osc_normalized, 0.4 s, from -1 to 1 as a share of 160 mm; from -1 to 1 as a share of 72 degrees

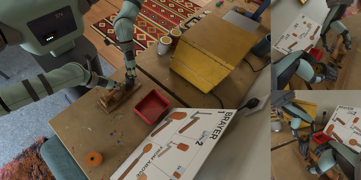R 435 42 100, -27 46 -84, 92 38 -9, 40, tips 13 13 104, 18 65 105, 4 65 105. L 456 128 118, -1 1 -100, -93 37 1, 34, tips 13 -16 104, 18 -63 105, 3 -63 105. Base. Camera 735 -134 644, -32 36 -88, 70 71 4

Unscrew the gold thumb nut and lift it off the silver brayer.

[0.000, 0.000, 0.000, 0.000, 0.000, 0.000, 0.01, 0.000, 0.000, 0.000, 0.000, 0.000, 0.000, 0.000, 0.000, 0.000, -0.003, 0.008, -0.001, -0.002, 0.002, -0.352, 0.16, 0.000, 0.000, 0.000, 0.000, 0.000, 0.000, 0.000, 0.000, 0.000, 0.000, 0.000, 0.000]
